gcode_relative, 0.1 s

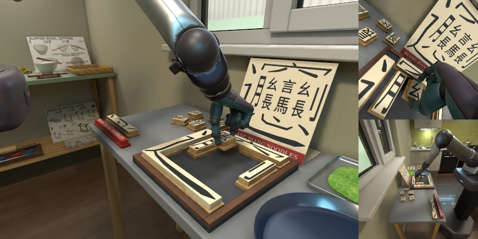R 528 -167 62, 0 0 -100, 100 1 0, 23, tips 15 20 124, 16 71 125, 6 45 63, -10 42 56, -22 42 51. Base. Camera 146 -486 288, 56 75 -35, 80 -60 -1

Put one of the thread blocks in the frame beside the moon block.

G91 G1 X-0.2 Y0.3 Z-2.3 A0.0 B0.0 C0.0 S7.4
